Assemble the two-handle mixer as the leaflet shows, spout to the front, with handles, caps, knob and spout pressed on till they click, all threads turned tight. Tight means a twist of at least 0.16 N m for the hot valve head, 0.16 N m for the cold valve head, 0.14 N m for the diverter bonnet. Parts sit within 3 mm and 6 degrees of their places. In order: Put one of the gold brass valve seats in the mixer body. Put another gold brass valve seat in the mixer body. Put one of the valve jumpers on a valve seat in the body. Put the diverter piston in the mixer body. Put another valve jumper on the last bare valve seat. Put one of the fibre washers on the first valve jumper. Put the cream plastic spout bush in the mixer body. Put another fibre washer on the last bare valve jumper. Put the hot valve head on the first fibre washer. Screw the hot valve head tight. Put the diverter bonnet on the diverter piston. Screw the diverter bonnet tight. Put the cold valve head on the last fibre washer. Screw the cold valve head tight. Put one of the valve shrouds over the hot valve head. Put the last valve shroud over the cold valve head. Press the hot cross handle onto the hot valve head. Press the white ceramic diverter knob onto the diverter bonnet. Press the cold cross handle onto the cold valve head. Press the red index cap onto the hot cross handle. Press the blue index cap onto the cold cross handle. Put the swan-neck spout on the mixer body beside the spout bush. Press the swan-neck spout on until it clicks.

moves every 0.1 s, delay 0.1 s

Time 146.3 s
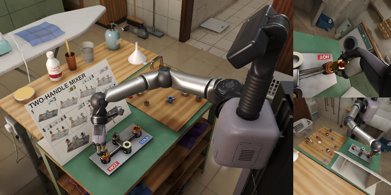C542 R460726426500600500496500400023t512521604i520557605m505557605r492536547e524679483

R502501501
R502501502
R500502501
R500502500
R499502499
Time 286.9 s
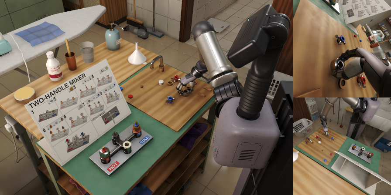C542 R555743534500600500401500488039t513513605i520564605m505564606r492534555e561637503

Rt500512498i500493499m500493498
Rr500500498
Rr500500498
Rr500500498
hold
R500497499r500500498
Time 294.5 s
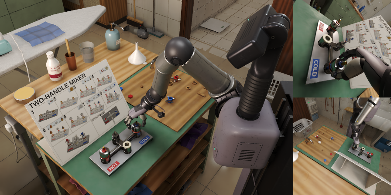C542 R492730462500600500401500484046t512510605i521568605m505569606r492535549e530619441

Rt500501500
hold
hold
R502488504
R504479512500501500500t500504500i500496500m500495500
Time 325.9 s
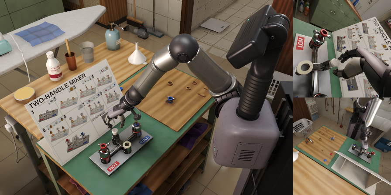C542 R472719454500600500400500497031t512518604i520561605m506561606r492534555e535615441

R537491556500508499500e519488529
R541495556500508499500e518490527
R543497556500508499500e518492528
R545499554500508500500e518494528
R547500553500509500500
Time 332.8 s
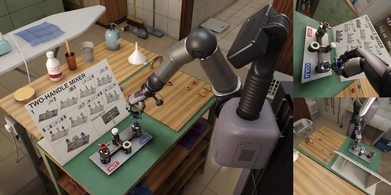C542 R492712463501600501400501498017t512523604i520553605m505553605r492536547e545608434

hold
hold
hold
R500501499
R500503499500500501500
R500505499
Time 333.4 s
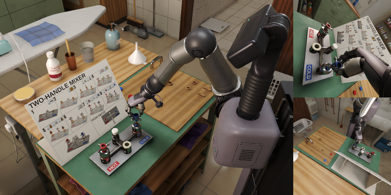C542 R492713462501600500400501496017t512523604i520553605m505553605r492536547e545608435

R500506500
R500506500
R500505500
R500504499
hold
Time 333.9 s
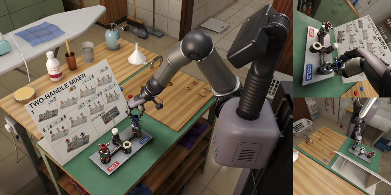C542 R492715462500600500400500496017t512523604i520553605m505553605r492536547e543610434

R500502499
hold
R500502499
hold
R500502499
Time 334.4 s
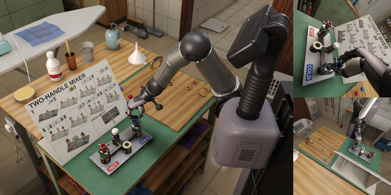C542 R492716462500600500400500496017t512523604i520553605m505553605r492536547e541611434

R500504499
R500505499
R500507500e495503505
R500507500
R500506500
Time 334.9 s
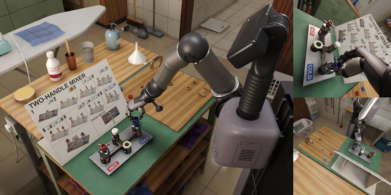C542 R492718462500600500400500496017t512523604i520553605m505553605r492536547e540612434

hold
hold
R500500499
hold
hold
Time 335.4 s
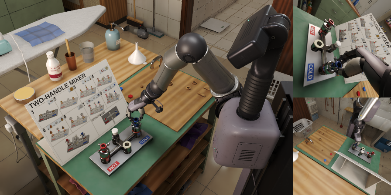C542 R492720462500600500400500496017t512523604i520553605m505553605r492536547e539613435

R500505499t502525491i498488496m499487494e496502505
R500509499t502526490i498487496m499486494e493504507
R500511499e492505509
R500512500t503527489e492506509
R500512500e492506507
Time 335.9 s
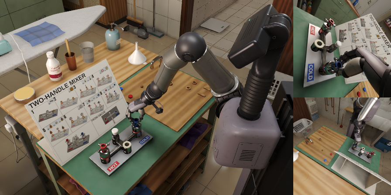C542 R492721462499600500400499496016t512523604i520552605m504552605r492536547e538613437

R500512500e492507504
R501512500500499498500e492507501
Re493507500
R501509500
R501506500
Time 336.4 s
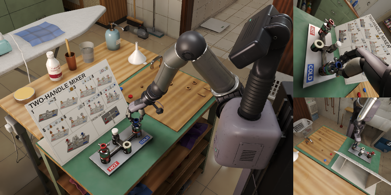C542 R492721462497600500400497496017t512522604i520551605m504551604r492536547e538613438

R501503500
R501501500
R500501500500500498500
R500501500
hold
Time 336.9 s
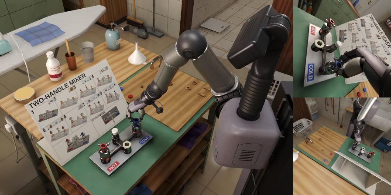C542 R492720462499600500400499496017t512522604i520552605m504551605r492536547e539612439

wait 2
R500500500
R500499500
hold
Rt502521493i499491497m500490496
Rt501507499i499497499m500497499
Rt500499500i500501500m500501500
Rt500498500i500502500m500502500
Rt500497500i500503500m500504500
Rt500497500i500504500m500504500
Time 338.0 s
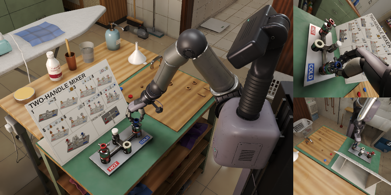C542 R492720462500600500400500496021t513520605i520554605m504553605r492536547e539612439

R500500499t500497500
Rt500499500i500503500m500503500r500499502
Rt500501500i500502500r500499504
Ri500502500m501502500r500499504
Rt500502500r500499505
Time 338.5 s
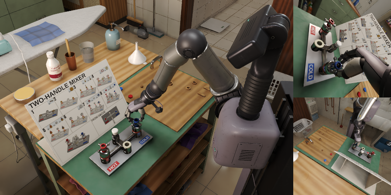C542 R492720462500600500400500496028t513518605i520558605m504558605r492535549e539612439

Rr500499504
Rr500499504
hold
hold
R500491506
R498484514t500499500i500501500m500501500
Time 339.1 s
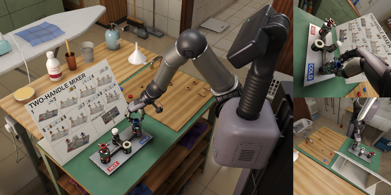C542 R492720462500600500400500496027t513519605i520559605m505559605r492534555e539612439

R495483532e514491534
R493488548m500501500e509497546
R492494561e504504552
R493499567
R495503569
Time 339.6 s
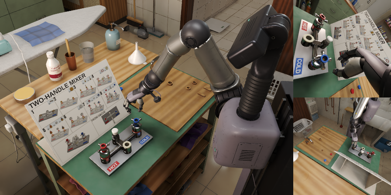C542 R490716475500600499400500496029t513518605i520560605m505560605r492534555e543610452

R498504569
R500506569
R501508569
R500511568501501500500
R497515566
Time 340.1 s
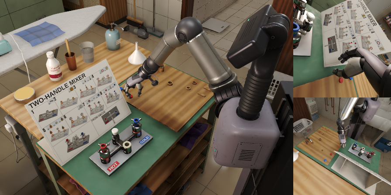C542 R488717502500600499400500496029t513518605i520560605m505560605r492534555e540617469

R490522559
R483528550
R482531534e485542526
R484529519e489534519
R490520508e495521512
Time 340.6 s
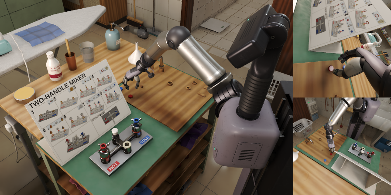C542 R484726525500600499400500496029t513518605i520560605m505560605r492534555e534632481

R495511502
hold
hold
hold
R501499499
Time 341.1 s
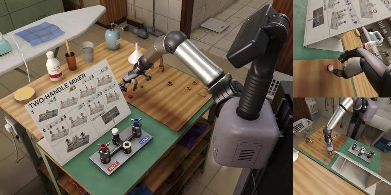C542 R481732527500600500400500497029t513518605i520560605m505560605r492534555e532638484

hold
hold
hold
R501498499
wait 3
R500510499
R500520499
R501527499
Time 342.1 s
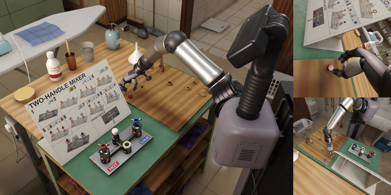C542 R482732527500600500400500497029t513518605i520560605m505560605r492534555e532638484

R501528499
R501522499
R501515499
R501508499
hold
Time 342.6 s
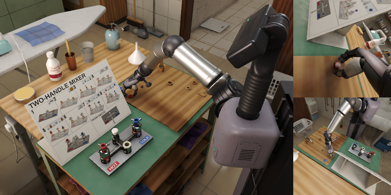C542 R482742527500600500400500496029t513518605i520560605m505560605r492534555e531644487

hold
R500500499t500505500i500496500m500496500
Rt500506500i500495500
Ri500495500m500495500
Rt500505500i500495500m500495500
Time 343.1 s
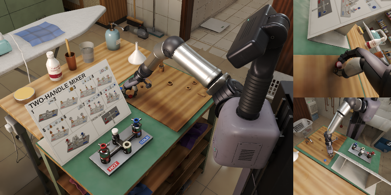C542 R482743527500600500400500497026t513520605i520558605m505558605r492534555e531645488

Rt500499500i500495500m500498500
Rt500501500i500499500
Rt501509498i499497499m500497499
Rt502518495i499495498m500494498r500500497
Rt502522492i498491497m499491496
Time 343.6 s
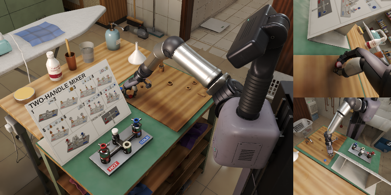C542 R482743527500600500400500497019t513522605i520554606m505555605r492534555e531645488

Rt502520493
Ri498489496m499489495r500500498
Rm500489496r500500498
Rt500513496i499492497m501493497r500500498
Ri499492498r500500498
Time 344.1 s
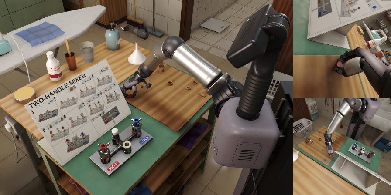C542 R482743527500600500400500497016t513525604i519554605m504554605r492534551e531645488

Rr500500498
R501496499i499493498r500500498
R501485499
R503471497
R508456490r500501499e509464486
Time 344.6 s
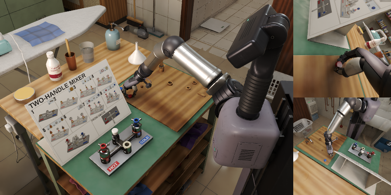C542 R482742527500600500400500497017t513525604i520554605m506555605r492534548e531644487

R514447481500499499500e514453480
R518447468500498499500
R518453456t501516495i499492498m499492497r500501499
R514461445500498500500t501518494i499491497m499491497
R508468438500498500500t502520493i499490497m499490496
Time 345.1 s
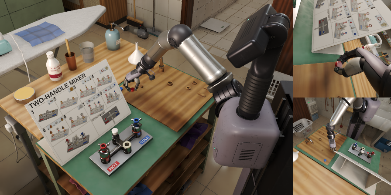C542 R486724519500600500400500495017t513525604i520554605m506555605r492535547e536627479

R502475433500497500500
R497480431500497499500e512473460
R492484431499497499500
R489486431
R486488431499498500500
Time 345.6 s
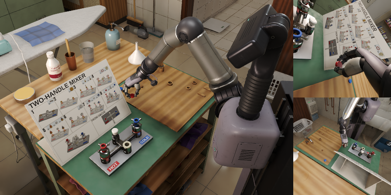C542 R486714494500600500400500492016t512525604i521553605m505554605r492536547e542614463

R483490430500498500500
R481492431500497500500
R480494431
R478495432500497500500
R476497432
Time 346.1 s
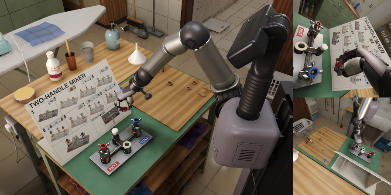C542 R480710469500600500401500489016t512525604i521553605m505554605r492536547e542610447

R474498433500497500500
R472501434
R470503436499497500500e489510481
R470505439t502517495i498492498m500491497e486513486
R473508449t501515496m500492497e485514488
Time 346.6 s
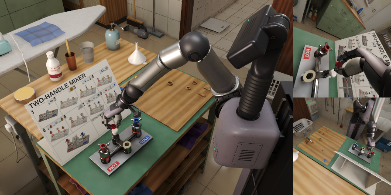C542 R469710441501600500401501486016t512525604i521553605m505554605r492536547e540612434

R479510462500498501500t501514496i498493498e486514489
R487508476e489510492
Rm500493497e494506497
hold
hold
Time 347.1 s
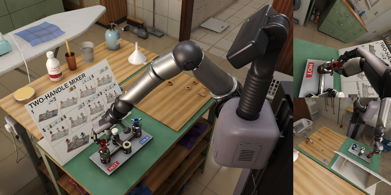C542 R461714426500600500401500484017t513525605i520553606m505554605r492536547e535617430

hold
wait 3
R500499500
hold
R500500500
R500500500
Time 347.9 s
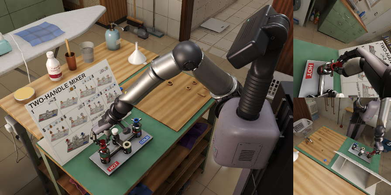C542 R461714426500600500401500483017t513525605i520553606m505554605r492536547e535617430

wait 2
R500500500
R500503500
R500505499
R501507499
R501506499e496502506
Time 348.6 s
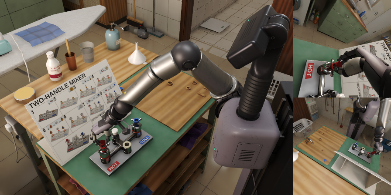C542 R460715427500600500401500483017t513525605i520553606m505554605r492536547e534617431

R502505499e497502504
R501504500e498501502
R501503500e498502498
Re499502497
R501501499
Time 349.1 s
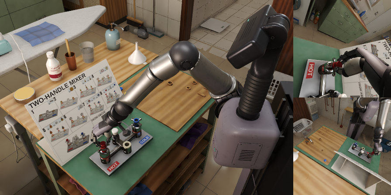C542 R460717427500600500401500483017t513525605i520553606m505554605r492536547e533618432

R501501499
R501501499
R500501499e498501502
R500501500e498500504
Re499500504
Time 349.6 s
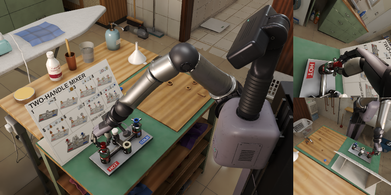C542 R460718426500600500401500483017t513525605i520553606m505554605r492536547e533619431

hold
hold
hold
R501504499
R501508499t501521492i498489496m500490496
R501510499t502527489i498486495m500487495
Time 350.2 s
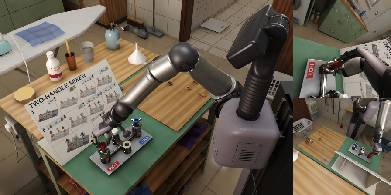C542 R460718427500600500401500483017t513525605i520553606m505554605r492536547e532619431

R500511500t502529487i498485494m500486494
R500511500t503532485i498483493m500485493e495506496
R500511500t504535482i497482492m500483492e494505501
Rt504537480
Rt505537480i496483493
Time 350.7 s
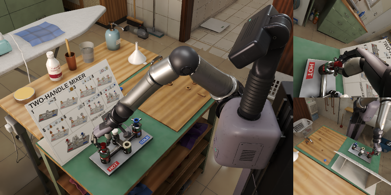C542 R460719427499600500401499484015t513525604i521552605m506554604r492536547e532620428

R501508499
R501505498e498500510
R501502498e499498516
R501499498
hold
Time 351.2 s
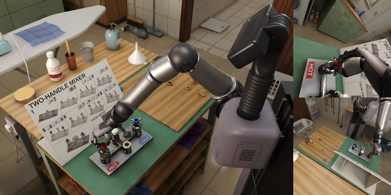C542 R460719427499600500401499484015t514525604i522552605m508554605r492536547e532619431

hold
Rm496481491
hold
hold
hold
